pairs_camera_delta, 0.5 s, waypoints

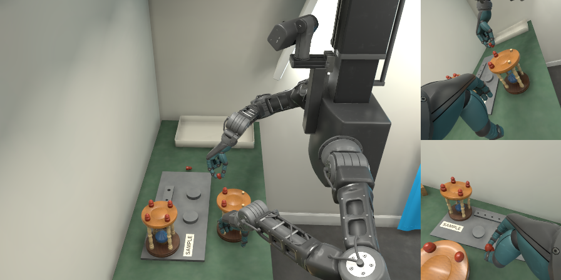R 35 139 1546, 17 96 24, -95 10 29, 4, tips 14 34 124, 16 62 125, 7 45 62, -10 43 55. L 87 326 1321, 1 82 57, 53 48 -70, 66, tips 15 -7 124, 21 -87 126, 4 -88 125, -12 -88 122. Base. Camera 1184, -1 -83 -56

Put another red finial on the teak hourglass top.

R: position x=+63 y=+42 z=-103 rotation rx=-27.6 ry=-17.4 rz=+0.6 grip=-4 thumb thumb_x=+4 thumb_y=+30 thumb_z=-14 index index_x=+5 index_y=-30 index_z=-15 middle middle_x=+0 middle_y=+0 middle_z=+0 ring ring_x=+0 ring_y=+0 ring_z=+0 | L: position x=+0 y=+0 z=+0 rotation rx=+0.0 ry=-0.1 rz=+0.0 grip=+1 thumb thumb_x=+0 thumb_y=+1 thumb_z=+0 index index_x=+1 index_y=+0 index_z=+0 middle middle_x=+0 middle_y=+0 middle_z=+0 ring ring_x=+0 ring_y=+0 ring_z=+0
